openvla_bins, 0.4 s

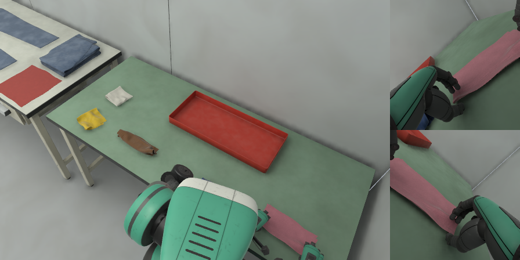R 457 515 1226, 21 40 89, 50 -83 25, 28, tips 15 25 124, 24 68 125, 6 68 125, -10 41 65, -22 40 59. L 292 414 1308, 20 42 88, -66 73 -20, 28, tips 15 -26 124, 24 -68 125, 6 -69 125, -10 -41 65, -21 -39 59. Base. Camera 1274, 3 -65 -76

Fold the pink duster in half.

127 129 127 128 128 128 74 128 128 129 128 128 128 128 128 128 128 127 128 128 127 129 127 128 127 128 128 128 76 127 128 128 128 128 128 128 128 128 128 128 128 128 128 128 128 128 128
